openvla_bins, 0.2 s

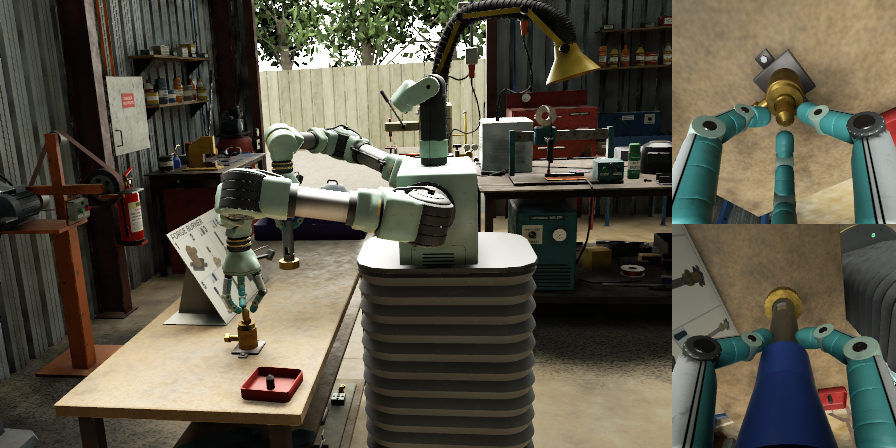R -139 2 1774, 6 97 22, 57 15 -81, 24, tips 0 -19 144, 18 10 144, -18 10 144. L -228 206 1569, 5 97 22, 95 2 -32, 24, tips 0 22 146, 15 -13 146, -16 -8 145. Base. Camera 653, -5 -97 -22

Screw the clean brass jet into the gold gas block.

128 128 127 128 128 128 17 128 128 128 128 128 128 128 128 128 128 117 121 129 57 111 124 128 141 128 141 122 128 116 121 129 128 128 128
